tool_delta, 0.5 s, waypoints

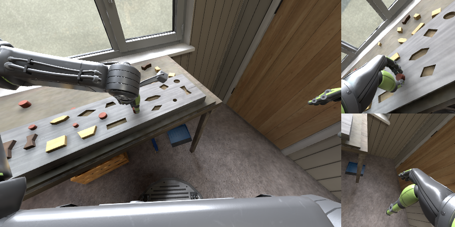R 458 264 201, 0 100 1, 12 -1 99, 96, tips 15 -12 123, 21 106 124, 4 106 125, -13 107 122, -28 104 102. L -143 347 311, -2 100 0, 48 1 -88, 17, tips 15 -30 124, 24 -60 125, 6 -63 125, -10 -43 56, -22 -42 51. Base. Head -2 51. Camera 424, 0 78 63, 100 0 0

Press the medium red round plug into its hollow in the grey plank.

R500500500 L499501505501501536485t502484495i498505498m500510496r500500500l501501501 B500500500
